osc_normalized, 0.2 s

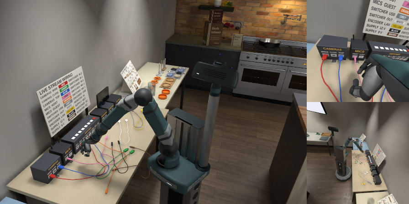R 376 -419 981, 40 16 -90, -4 -98 -19, 10, tips 17 29 106, 17 65 108, 7 44 74. Base. Camera 947 729 2043, -63 -61 -48, -71 70 3

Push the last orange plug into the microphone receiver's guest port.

[0.004, 0.000, 0.001, 0.000, 0.000, 0.000, 0.80, 0.000, 0.000, 0.000, 0.000, 0.000, 0.000, 0.000, 0.000, 0.000, -0.303, -0.015, 0.173]
